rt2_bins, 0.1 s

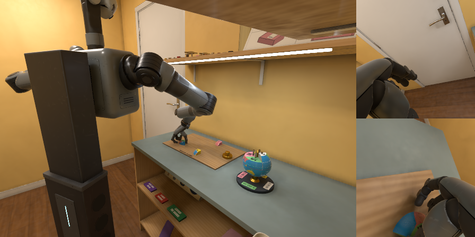R 577 -130 23, 25 -17 -95, -10 97 -20, 30, tips 17 15 124, 27 79 109, 6 44 74, -14 68 121. L 417 444 437, 0 -1 -100, -100 -1 0, 96, tips 17 13 122, 29 -106 123, 6 -107 125, -18 -107 121. Base. Camera -484 -598 495, 88 41 -25, 42 -91 -1

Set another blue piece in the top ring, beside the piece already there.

0 121 133 128 128 128 128 175 128 128 128 128 128 128 128 128 128 128 128 128 128 128 128 128 128 128 0 128 128 128 128 128 128 128 128 128 128 128 128 128 128 128
